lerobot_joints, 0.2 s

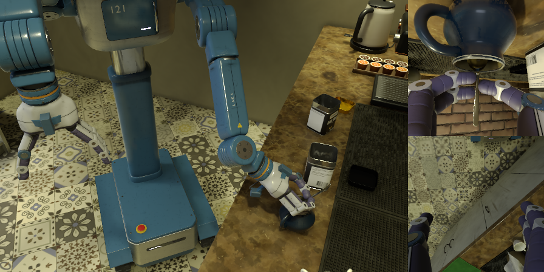R joints 133 0 64 0 -67 -90, 659 -225 1104, 0 0 -100, 0 100 0, 126, tips 0 -75 146, 12 74 147, -12 74 147. L joints 93 -10 46 -73 -52 31, 753 296 884, 40 70 -59, -87 50 1, 3, tips 0 12 130, 12 -8 131, -12 -8 131. Torso joints 779. Camera 1187 -137 1547, -73 26 -63, 34 94 0
{"right_j1.pos": 132.9, "right_j2.pos": 0.0, "right_j3.pos": 64.3, "right_j4.pos": 0.0, "right_j5.pos": -67.5, "right_j6.pos": -89.9, "right_grip.pos": 100, "right_thumb_x.pos": 0.0, "right_thumb_y.pos": -74.9, "right_thumb_z.pos": 145.6, "right_index_x.pos": 11.5, "right_index_y.pos": 73.6, "right_index_z.pos": 146.7, "right_middle_x.pos": -11.5, "right_middle_y.pos": 73.6, "right_middle_z.pos": 146.7, "left_j1.pos": 93.1, "left_j2.pos": -9.6, "left_j3.pos": 46.0, "left_j4.pos": -73.0, "left_j5.pos": -52.3, "left_j6.pos": 31.3, "left_grip.pos": 2, "left_thumb_x.pos": 0.0, "left_thumb_y.pos": 11.9, "left_thumb_z.pos": 129.9, "left_index_x.pos": 11.5, "left_index_y.pos": -8.0, "left_index_z.pos": 131.1, "left_middle_x.pos": -11.5, "left_middle_y.pos": -8.1, "left_middle_z.pos": 130.8, "t1.pos": 779.2}

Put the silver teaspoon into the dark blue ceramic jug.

{"right_j1.pos": 132.8, "right_j2.pos": 0.0, "right_j3.pos": 64.2, "right_j4.pos": 0.0, "right_j5.pos": -67.5, "right_j6.pos": -89.9, "right_grip.pos": 100, "right_thumb_x.pos": 0.0, "right_thumb_y.pos": -74.9, "right_thumb_z.pos": 145.6, "right_index_x.pos": 11.5, "right_index_y.pos": 73.6, "right_index_z.pos": 146.8, "right_middle_x.pos": -11.5, "right_middle_y.pos": 73.6, "right_middle_z.pos": 146.8, "left_j1.pos": 93.1, "left_j2.pos": -9.5, "left_j3.pos": 46.0, "left_j4.pos": -73.0, "left_j5.pos": -52.3, "left_j6.pos": 31.1, "left_grip.pos": 10, "left_thumb_x.pos": 0.0, "left_thumb_y.pos": 18.9, "left_thumb_z.pos": 129.9, "left_index_x.pos": 11.5, "left_index_y.pos": -17.0, "left_index_z.pos": 131.1, "left_middle_x.pos": -11.5, "left_middle_y.pos": -16.7, "left_middle_z.pos": 130.8, "t1.pos": 779.2}
